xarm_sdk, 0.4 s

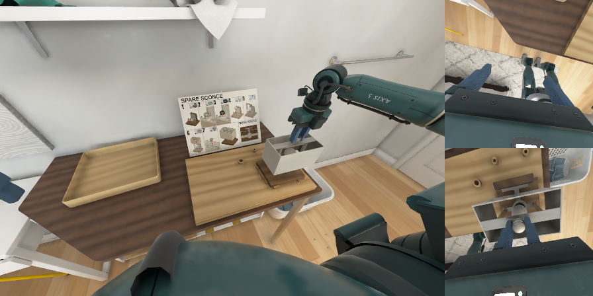R 421 -409 237, 9 0 -100, 0 -100 0, 24. L 310 293 379, 0 0 -100, 0 -100 0, 110. Base. Camera 107 -25 573, 70 -23 -68, -31 -95 0
right.set_servo_cartesian([421.2, -409.2, 236.8, -179.8, -5.1, -0.1])
right.set_gripper_position(186)
left.set_servo_cartesian([310.5, 292.8, 378.5, 180.0, -0.1, 0.0])
left.set_gripper_position(850)
base.move(0.0, 0.0, 0.0)

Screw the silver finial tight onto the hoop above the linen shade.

right.set_servo_cartesian([422.2, -409.5, 234.8, -179.8, -5.2, -0.2])
right.set_gripper_position(278)
left.set_servo_cartesian([311.2, 292.5, 378.5, 180.0, 0.0, 0.0])
base.move(0.1, 0.0, 0.0)
